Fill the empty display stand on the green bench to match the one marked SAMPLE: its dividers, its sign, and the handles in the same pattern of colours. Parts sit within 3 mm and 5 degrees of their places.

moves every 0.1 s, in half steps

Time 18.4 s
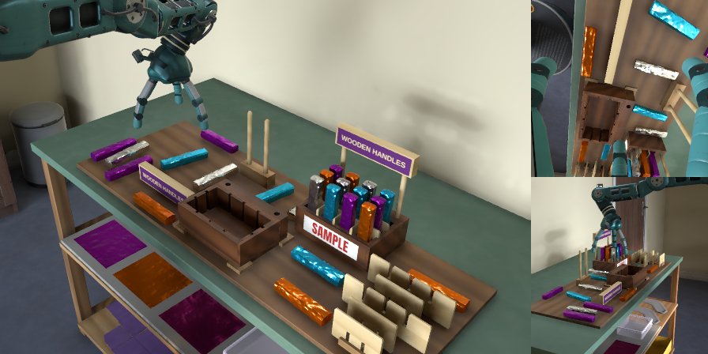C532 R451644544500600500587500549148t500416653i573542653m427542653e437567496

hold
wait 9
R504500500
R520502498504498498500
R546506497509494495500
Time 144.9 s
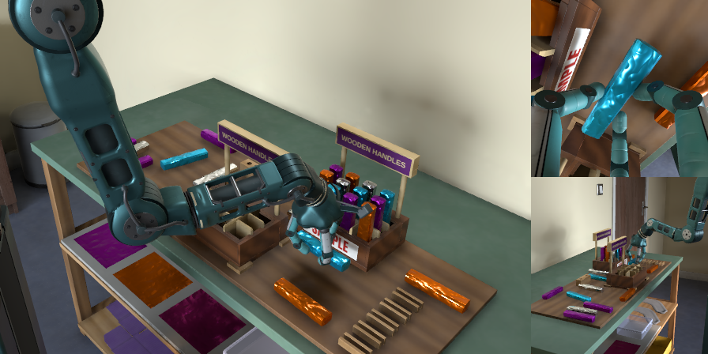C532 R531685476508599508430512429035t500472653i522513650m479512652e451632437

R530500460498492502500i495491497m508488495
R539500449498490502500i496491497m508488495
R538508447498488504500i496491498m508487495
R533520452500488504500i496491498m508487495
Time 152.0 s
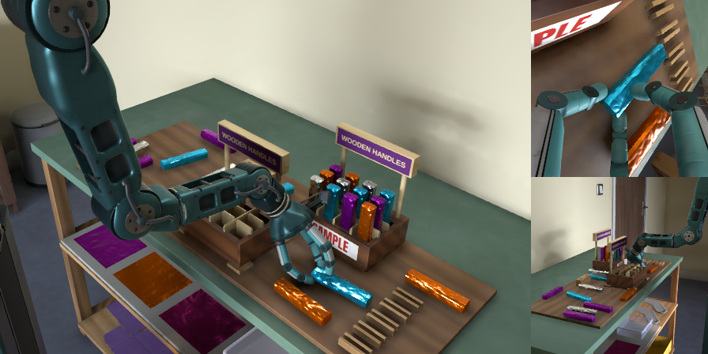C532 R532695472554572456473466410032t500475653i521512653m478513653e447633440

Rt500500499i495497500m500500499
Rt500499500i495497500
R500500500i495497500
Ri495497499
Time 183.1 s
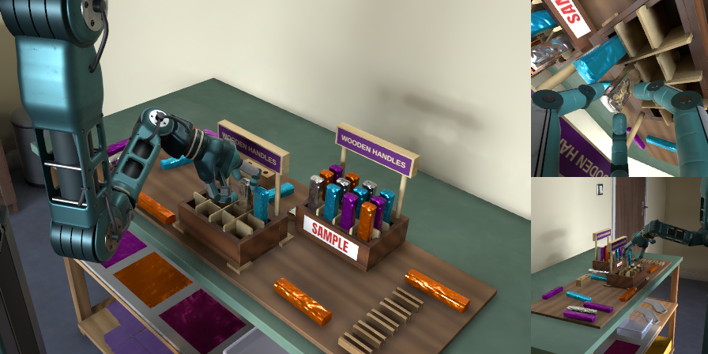C532 R490665506542582539411529534040t500471652i524514652m475514652e435634426

R500488500
R500484500
R500482500
R496474496
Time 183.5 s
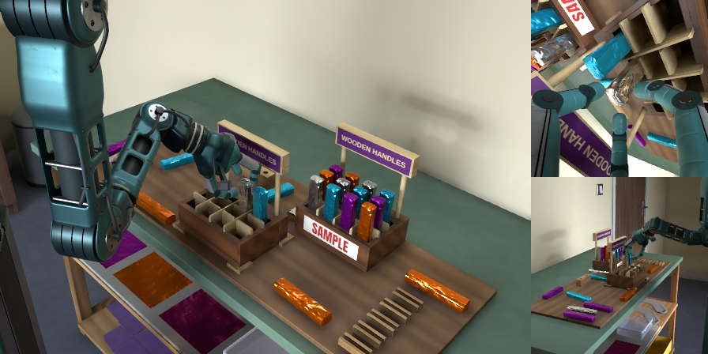C532 R490662505542582539411529534040t500471652i524514652m475514652e435634426

R493468493
R493478495
hold
hold
R502500500
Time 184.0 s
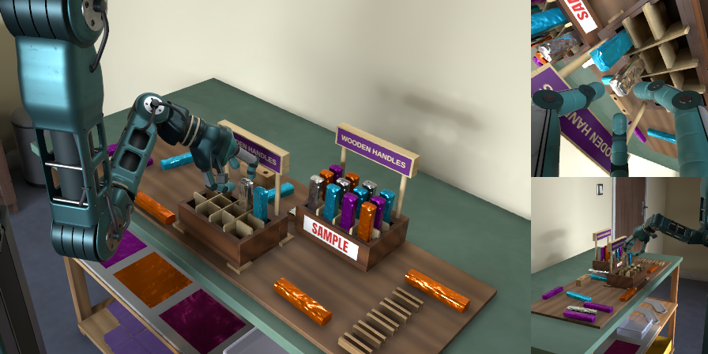C532 R489658505542582539411529534040t500471652i524514652m475514652e435634426

R500500500502500502500
R487500508515502506500
R472500515529506511500
R457502525540510520500
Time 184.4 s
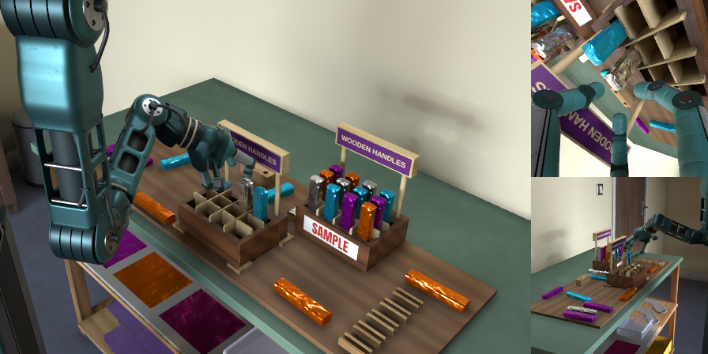C532 R487658506540580545410524537040t500471652i524514652m475514652e434633424

R447504530549514527500
R442508537556518534500
R438514539559522540500
R438520541557526544500
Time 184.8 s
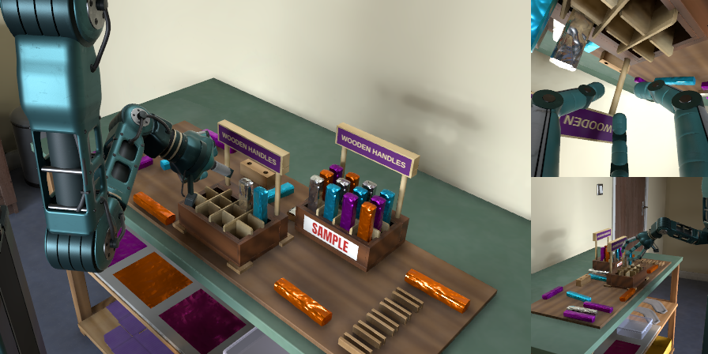C532 R473659515531563572416482551040t500472652i524514652m475514652e435633418

R438522541554528548500
R436522543550530553500
R436524543546532555500
R436524543543534558500
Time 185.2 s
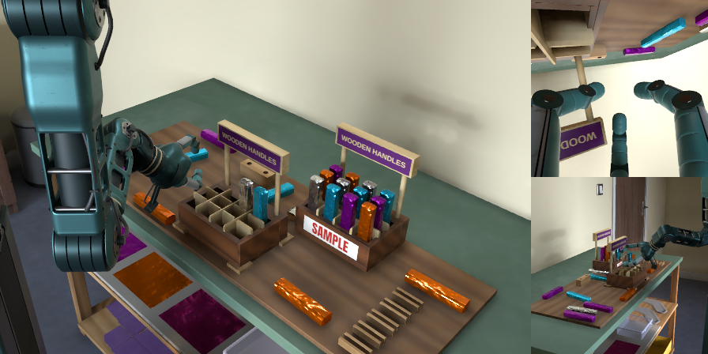C532 R461663524529545585439440553040t500472652i524514652m475514652e437633419

R436522541539536560500
R434520542535538560500
R432522540529538561500
R432522540525540562500
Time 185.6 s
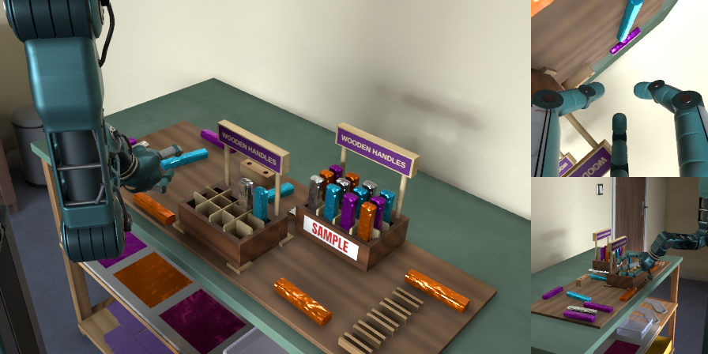C532 R447668533537534587487410541040t500472652i524514652m475514652e437634427

R430520542521542562500
R428518542517544562500
R428520542515546563500
R426520542511548561500
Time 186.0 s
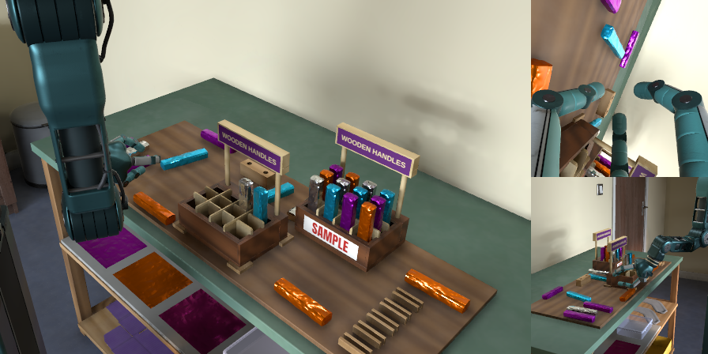C532 R432673541548540578540411522040t500472652i524514652m475514652e433633440

R426522542507548560500
R425522545507550560500
R425524545506550558500
R432524542506548550500
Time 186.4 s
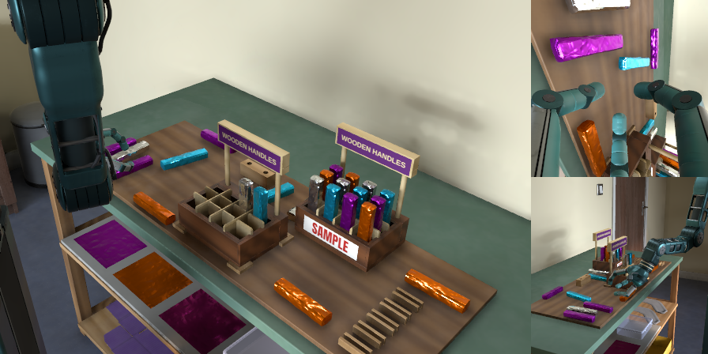C532 R414679552553560560580441489040t500472652i524514652m475514652e425630455

R442522539505544542500
R451518532506536534500
R460514523507528523500
R479508512504514514500
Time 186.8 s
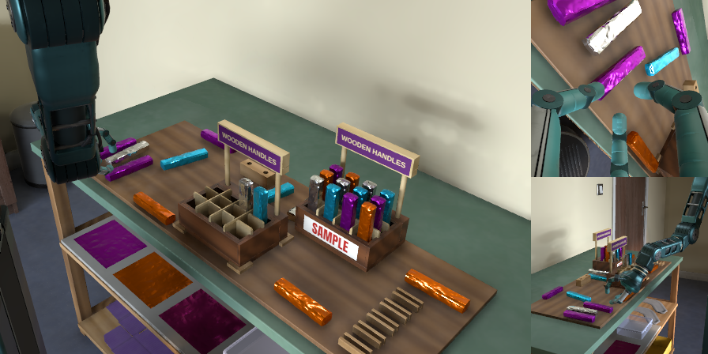C532 R403683559552571548585462463040t500472652i524514652m475514652e418624467

R492502503
R500500500500500502500
hold
R502500500
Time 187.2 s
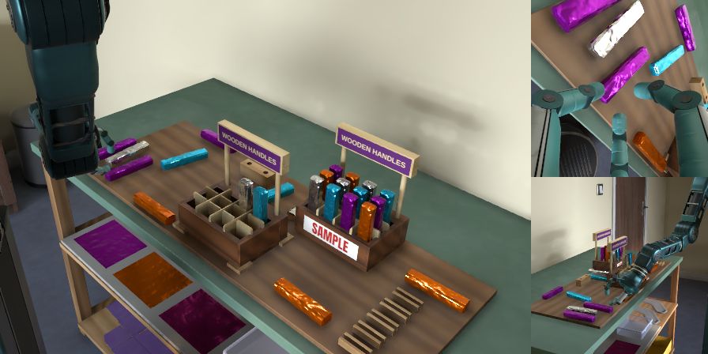C532 R402684559551572547585465461040t500472652i524514652m475514652e417623468

R502502500t500497500i503502500m498501500
R506512503
R511520505500502500500i502501500
R511526507
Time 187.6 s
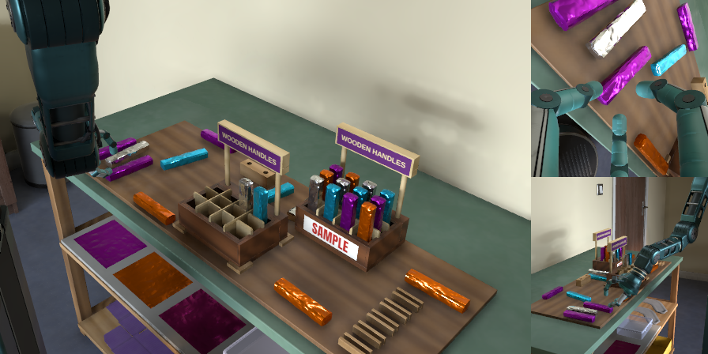C532 R403686560551572547585465461045t500469652i527515652m474515652e417623468

R509530507500502500500
R509530507
R507526505
R504520504
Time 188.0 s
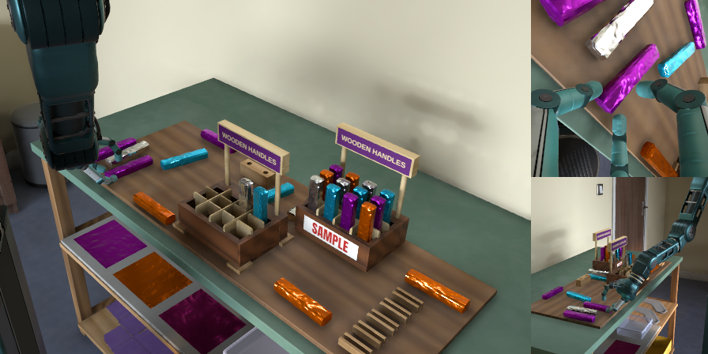C532 R405692561552572546585465460045t500469652i527515652m473515652e417621472

R502516502
hold
hold
R502502500
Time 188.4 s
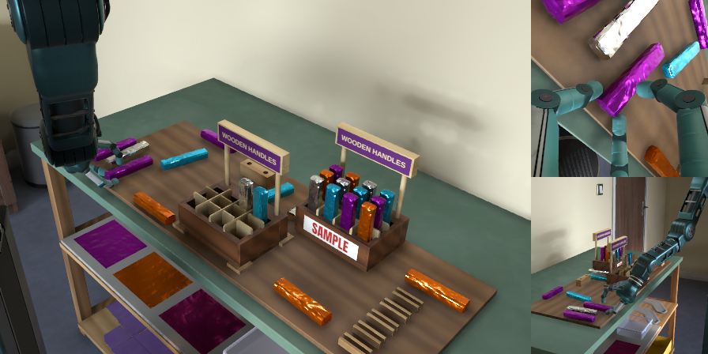C532 R405694562552572546585465460045t500469652i527515652m473515652e416620473

Rt500500501
Rt500502501i498499500m502499500
Rt500504500i496497500m504498500
R502504500t500505500
Rt500505500i496497500m504498500
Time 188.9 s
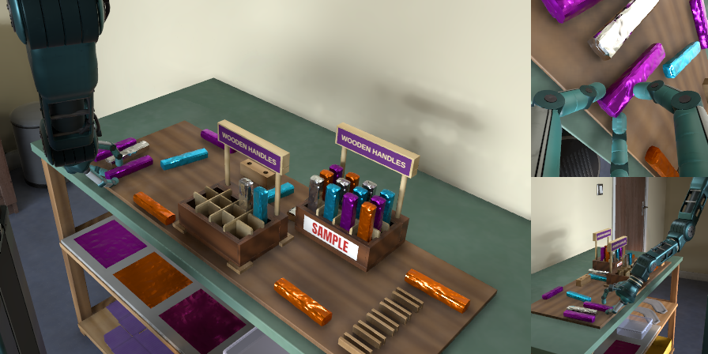C532 R405695562552572547585465460038t500473652i524514653m476514652e416620473

R500504500t500505500i496497500m504498500
Rt500505500i496497500m504498500
Rt500499500i496497500m500500499
Rt500499500i496497500
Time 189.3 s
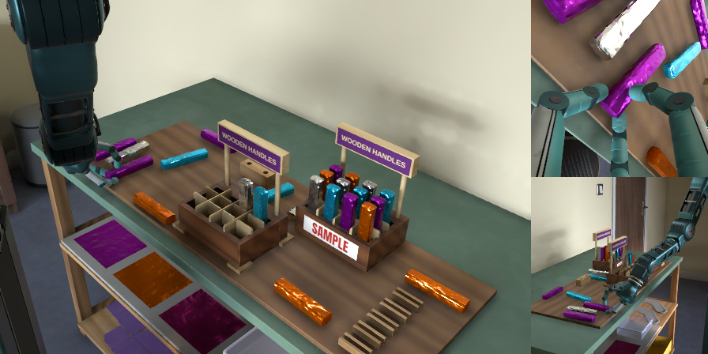C532 R405695562552572547585465460031t500476653i518511653m478513652e416620473

Ri495497500
Ri495497500
Ri495497500m499500501
Rt500501500i498499499m501500500
Rt500506498i492496496m507496498
Rm507496497
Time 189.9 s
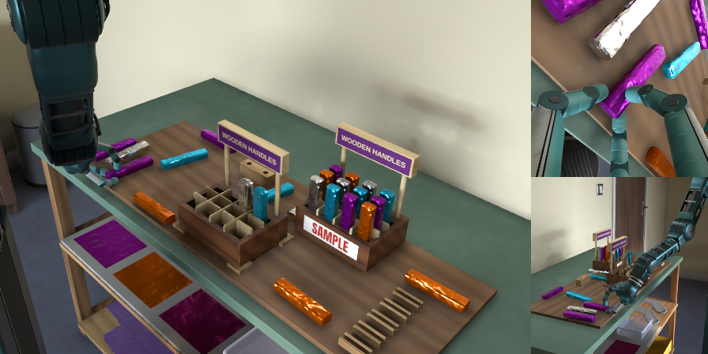C532 R405695562552572547585465460027t500476652i515508653m478513652e416620474

hold
Rt500505498i492495496
Rt500506497i491495495m507496497
Rt500507497i490494494
Rt500508497i489494494m509495496
Ri489494494m510494496
Rt500509496i489493494m511493495
Rt500510496i488493494m513493494
Rt500511496i487493494m513492494
Rt500512495i486492493m514492493
Ri485492492m515491492
R502496498t500513494i485491491m517490492
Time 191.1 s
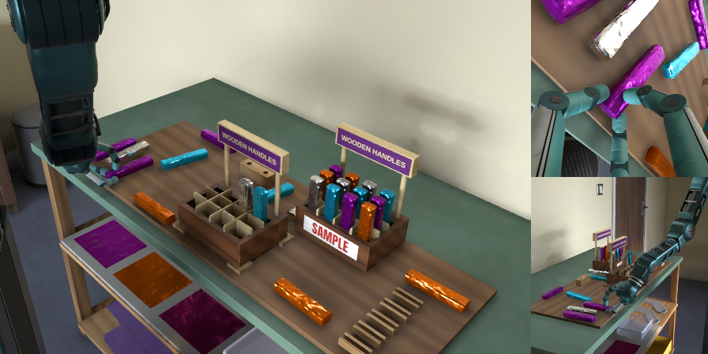C532 R405694562552571547585465460024t500478652i512507651m479512652e416620473

R502488498t500514494i484491491m517490491
R500480500i486492492
R498476500t500512495i490494495m515491493
R500470500t500511495i492495496m514491493
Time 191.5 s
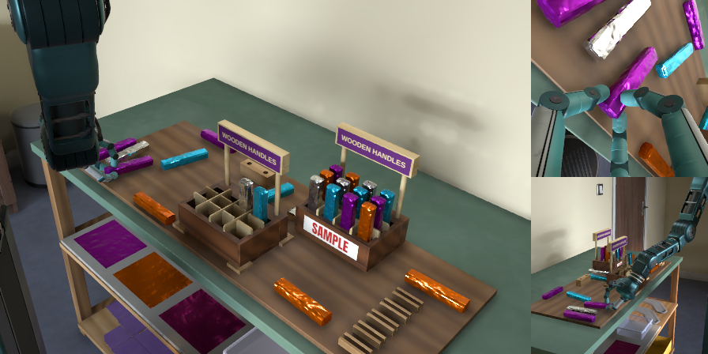C532 R405690562552572547585465460021t500478652i509505650m479512652e417621471

R500464500i494496497m514491493
R500462502t500512495i495497498m514491493
R500460502i497498498m514490493
R500464500m513490493
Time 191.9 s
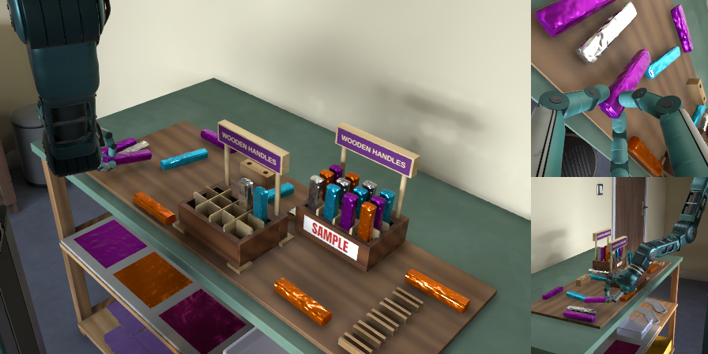C532 R405682562551572546585465460020t500478652i507504649m479512652e418623469

R500472500m513489493
R500484500i498499499m513489493
Rm513489493
Rm513488492
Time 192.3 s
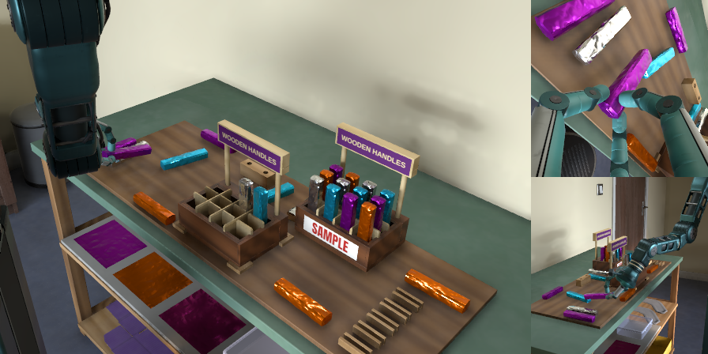C532 R405679562552572546585465460020t500478652i507504649m479512652e419623468

Rm513488492
R502498500502498498500t499512494m513488492
R518496496501490488500t499512494m512487492
R533496490502478478500t499513494i499499500m512487492
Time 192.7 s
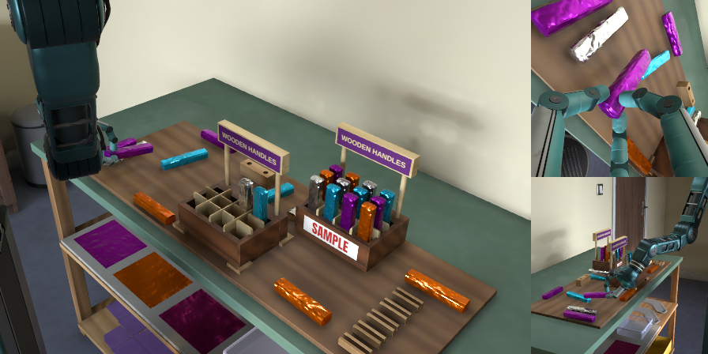C532 R408678561553569550585460465020t500478652i507504649m479512651e419624467

R551494484500468466500t499513494m513487492
R562492479501462458500t499513494i499500500m513486492
R572490478500458448500t499513494m513486492
R580490475500456442500t499513494i500500501m513486492
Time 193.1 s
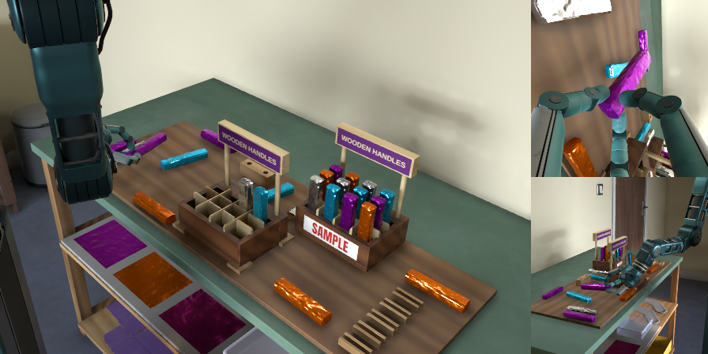C532 R422676557556550566573433489020t500478652i508504650m479512651e425629457

R579490473499454438500t499513494m513486492
R579490471499454436500t499514494i499500500m514485491
R579486467495456436500t499516493i497498498m516484490
R579482465489458437500t499514493i499500499m514485490
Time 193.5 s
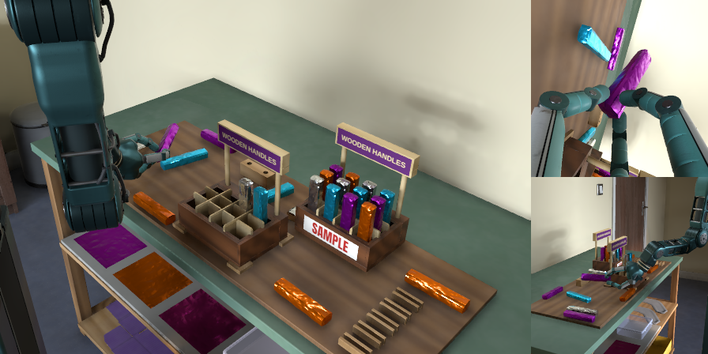C532 R439673551548528583535407511020t500478652i508505650m479512651e433633443

R576478461483458438500t499516492i498499498m516483489
R574474456477458438500t499517492i496497498m518482488
R570472444475462436500t499518491i495497497m519481487
R567472434477466434500t499517492i495497498m517482488
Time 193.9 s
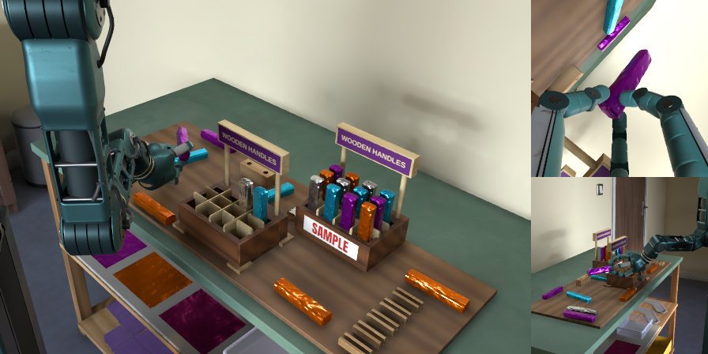C532 R455667540533524591483406531020t500478651i508505650m479512651e436634429

R562466427481468434500t499517492m517482488
R559462419481470434500t499517492i496498498m517482488
R561458415471472439500t499517491m517481487
R565454414460474446500t499517491i497498498m517481487
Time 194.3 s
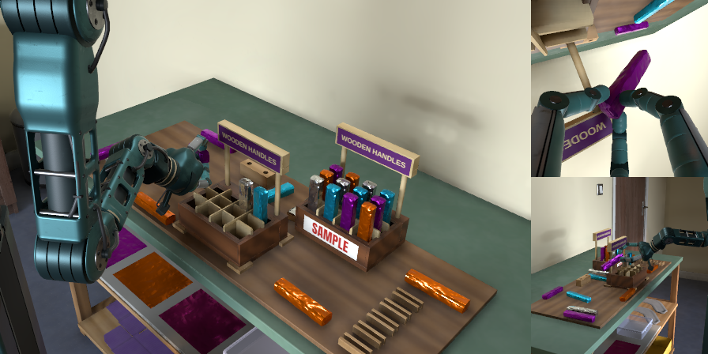C532 R468659522523531592437433538020t500478651i508504650m479512651e434631412

R559452413449474455500t499517492i497498499m516481488
R550454412441474460500t499517492i498499499m516481488
R541460417439474461500t499517492m516481488
R538466423441478456500t499517492m516481488
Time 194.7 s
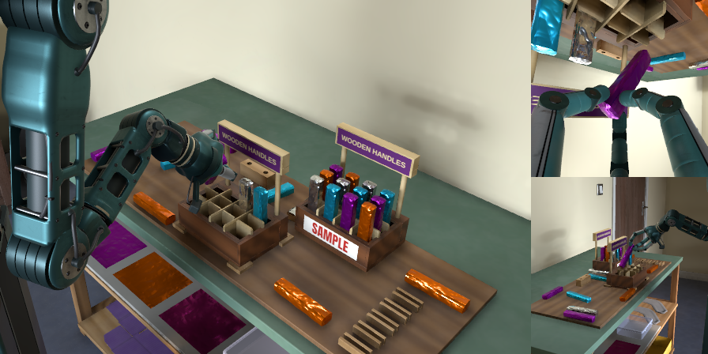C532 R477651504519558579416468544020t500478651i508505650m479512651e426630408

R541466431446484450500t499517492m516481488
R544466441452490445500t499517492m516481488
R539468455460496446500t499517492m516481488
R533478470468498451500t499517492i497498499m516481488
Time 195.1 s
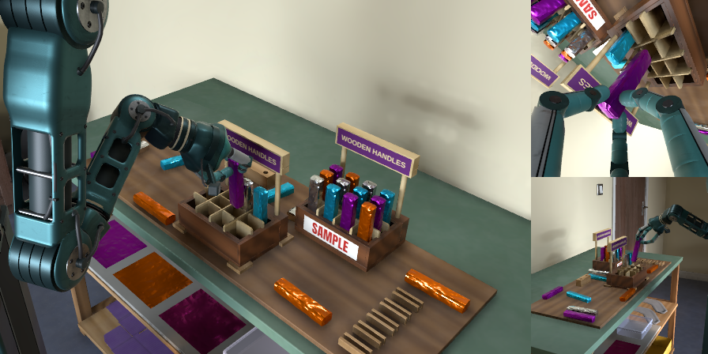C532 R486645490539573556410518539020t500478651i508505650m480512651e428630407

R520508484483500470500t499517492m516481488
R508536495495500489500t499514494i499499500m513484491
R500530500t499512495m512485493
Rt499513494i501500500m512486492
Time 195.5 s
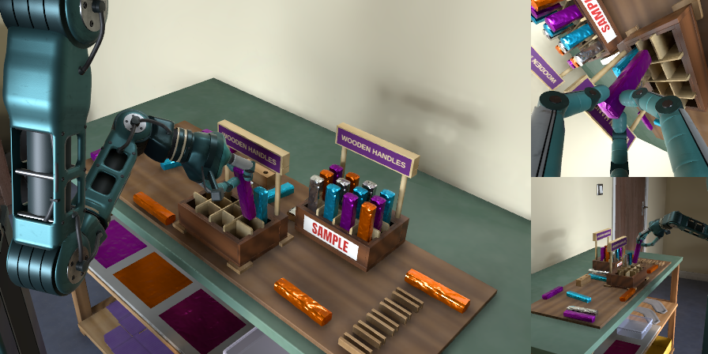C532 R489649488549571550413533537020t500478652i508505650m479512651e428629404

R500502502t499514494m513485492
R500500502t499514494m513485492
Rt499514494m513485492
Rt499514494i499500500m513485492
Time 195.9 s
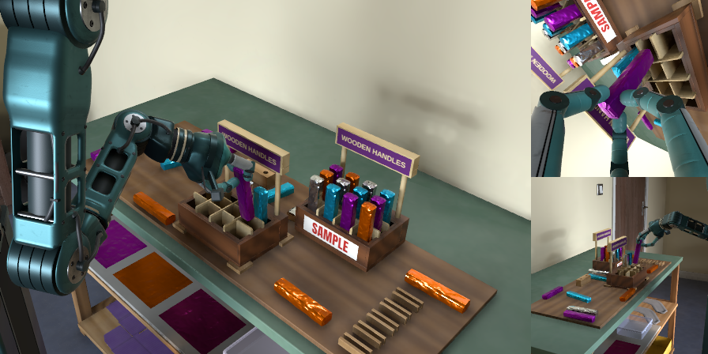C532 R489649488549571550413533537021t500478652i509505650m479512651e428629404

R500502500500500498500t499513494m513485492
R500504500502500498500t499513494m513485492
R500504500502500498500t499514494m513485492
R500504498502500496500t499514494m513485492
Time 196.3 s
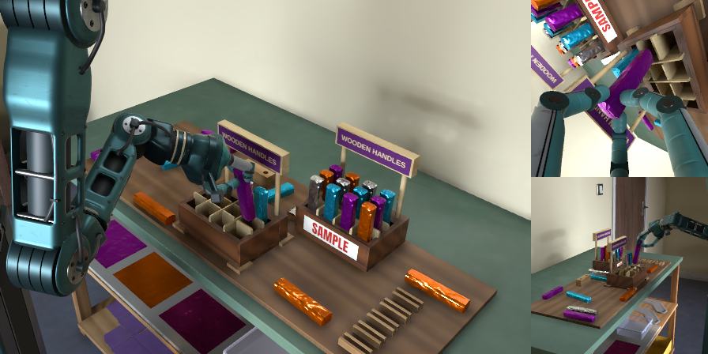C532 R489649488550570551414535537020t500478652i509505650m479512651e428629403

R500506500t499514494m513485492
R500510500t499514494m513485492
R500508498502500500500t499514494m513485492
R495506494t499514494m513485492
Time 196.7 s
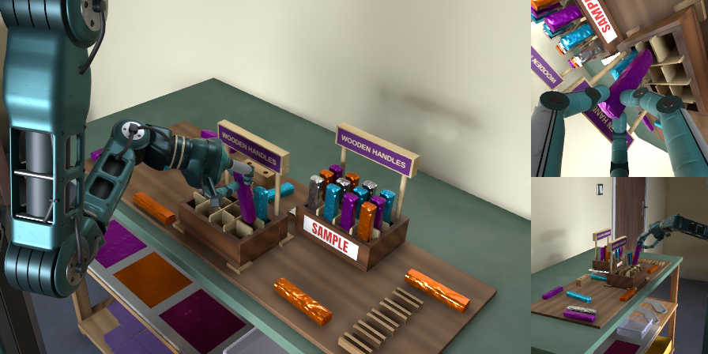C532 R489651488551569552414535537020t500478652i509505650m479512651e428628402

R496504496t499514494m513485492
R500504500498500502500t499514494m513485492
R504506504496500504500t499514494m513485492
R507506507494500505500t499514494m513485492
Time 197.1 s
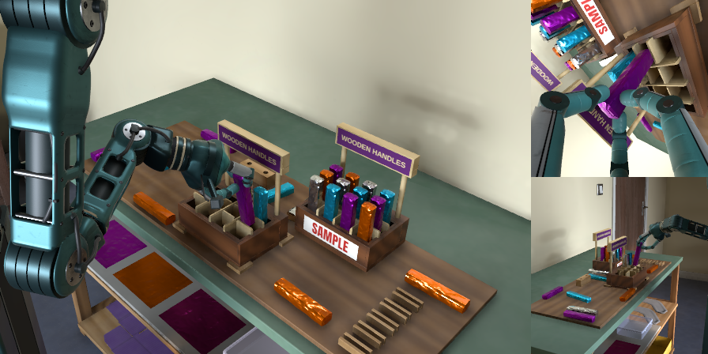C532 R489652488549571550413534537020t500478652i509505650m479512651e428628402

R507504507494500505500t499514494m513485492
R507504507494500505500t499514494m513485492
R507504505495500507500t499514494m513485492
R505504506495500507500t499514494m513485492
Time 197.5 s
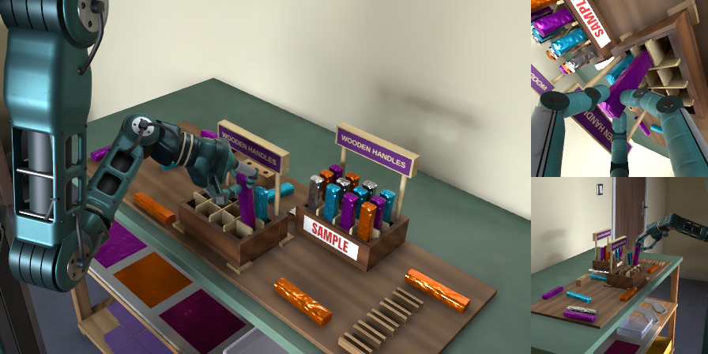C532 R491653489546575547412532535020t500478652i509505650m479512651e428630406

R505504506494500505500t499514494m513485492
R505506506494500503500t499514494m513485492
R505508506496500502500t499514494m513485492
R504508504496500504500t499514494m513485492
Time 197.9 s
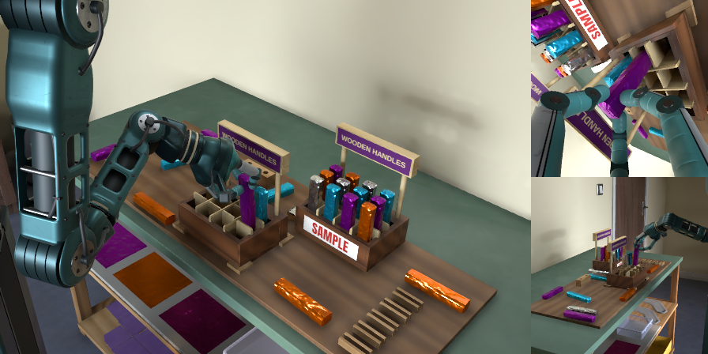C532 R491655490544578545411531534020t500478652i509505650m479512651e428631410

R504506504496500504500t499514494m513485492
R504506504t499514494m513485492
R504506504496500502500t499514494m513485492
R504506504496500504500t499514494m513485492
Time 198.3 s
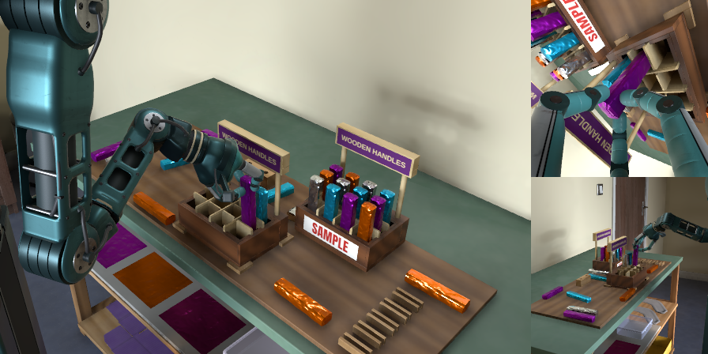C532 R492656491542580543410529533020t500478652i509505650m479512651e429631412

R502506504t499514494m513485492
Rt499514494m513485492
Rt499514494m513485492
Rt499514494m513485492
Rt499514494m513485492
R500504500t499514494m513485492
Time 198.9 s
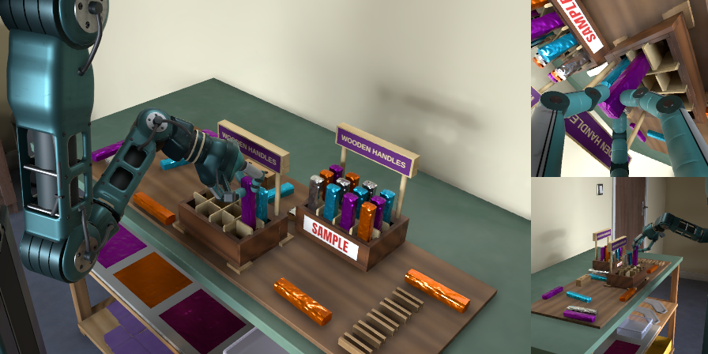C532 R492657491541581543410528533020t500478652i509505650m479512651e429632413

R502512498t499514494m513485492
R502520496t499514494m513485492
R502526496t499514494m513485492
R500530498t499514494m513485492
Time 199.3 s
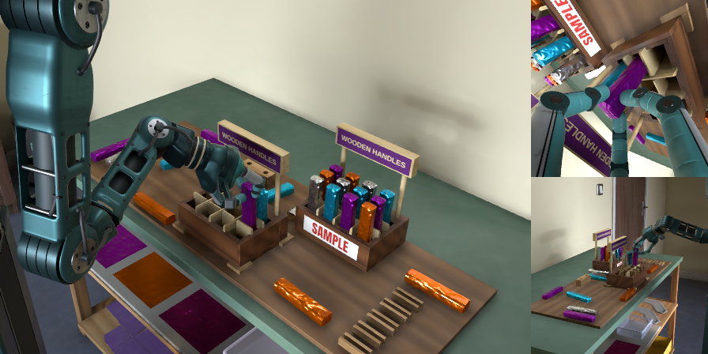C532 R493661491541581543410528533020t500478652i509505650m479512651e428631412

R500528500t499514494m513485492
R500524500t499514494m513485492
R500518500t499514494m513485492
R500512500t499514494m513485492
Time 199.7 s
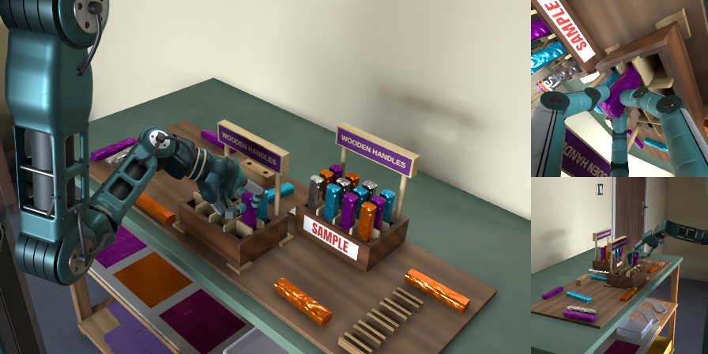C532 R493666491541580543410528533020t500478652i509505650m479512651e428631411

R500508500t499514494m513485492
R500506500t499514494m513485492
Rt499514494m513485492
R498502500498500500500t499514494m513485492
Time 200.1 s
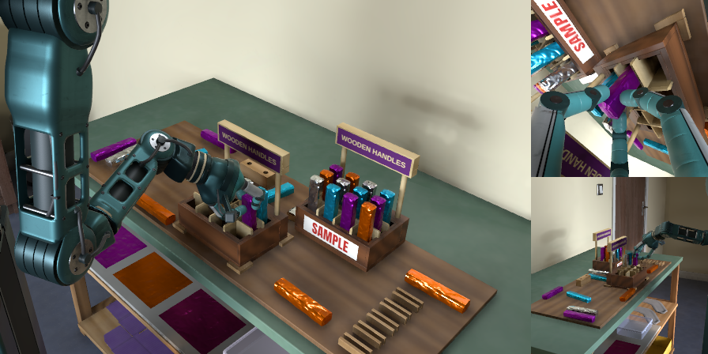C532 R493668491541580543410529533020t500478652i509505650m479512651e428631411

Rt499515492i498499499m514484490
Rt499517491i496498498m516482489
Rt499519490i494497497m518481487
Rt499510496i497498499m510491495
Rt500500501i500500501m500500501
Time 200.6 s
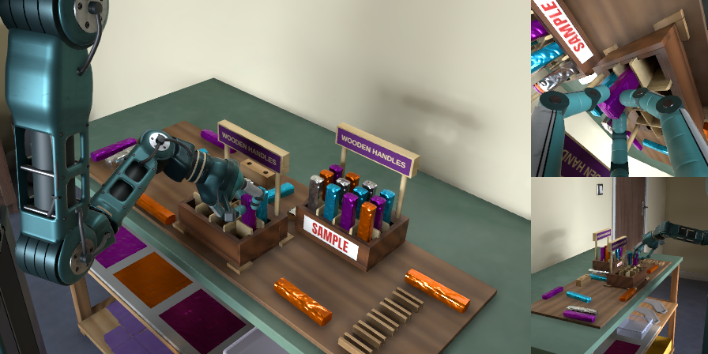C532 R493668491541581542410529533020t500478652i508505650m479512651e428631411

Rt500499500i501501500m499500500
Rt500499500i502501500m499501500
Rt500499499i502501500
R502500500
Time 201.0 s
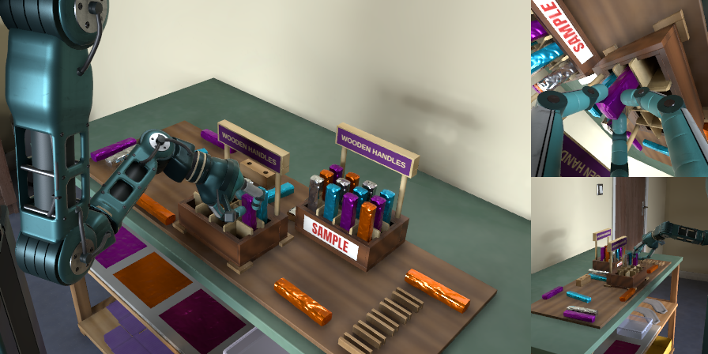C532 R493668491541581542410529533025t500476652i510506650m477513652e428631411

hold
Rm501500499
hold
hold
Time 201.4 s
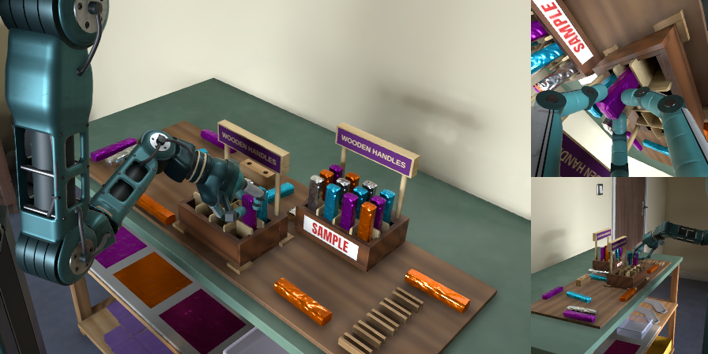C532 R493668491541581542410529533025t500475652i510506651m477513651e428631412

hold
Rt500501500
Rt500496500i507504500m496502500
R500498500t500494501i513508501m494503501
Ri513507502
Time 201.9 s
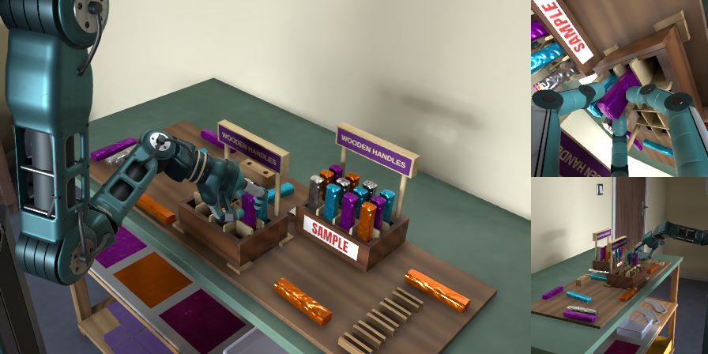C532 R493668491541581542410529533034t500472652i516509651m474515651e428631412

R500498500t500499500m498501501
R500496500t500501500i504503501m501499501
R500494500m503498500
R500492500m503498500
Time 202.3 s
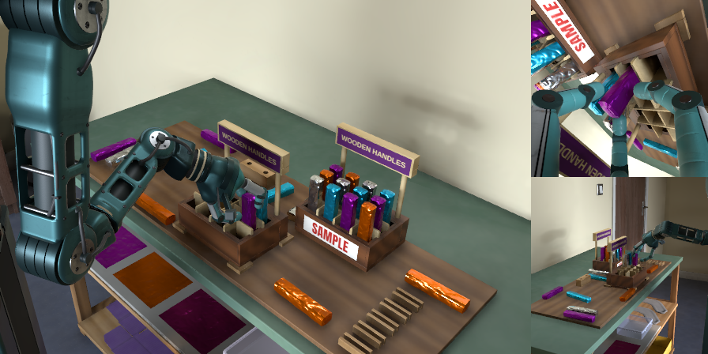C532 R493667491541581542410529533041t500471652i524514652m474515652e428631412

R500492500
R500490500
R500490500
R500488500
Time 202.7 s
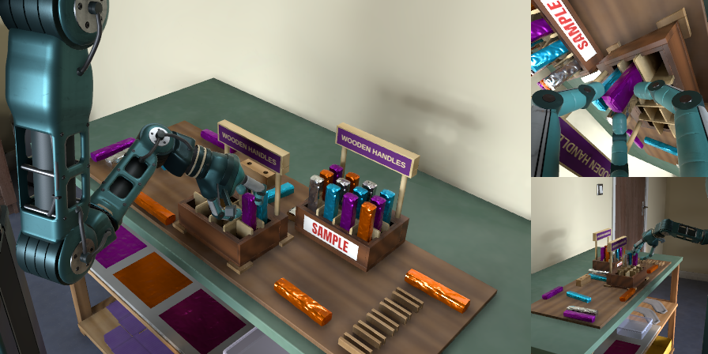C532 R493664491541581542410529533040t500471652i524514652m475514652e428631412

R500484500
R498478498
R493468495
R493472493
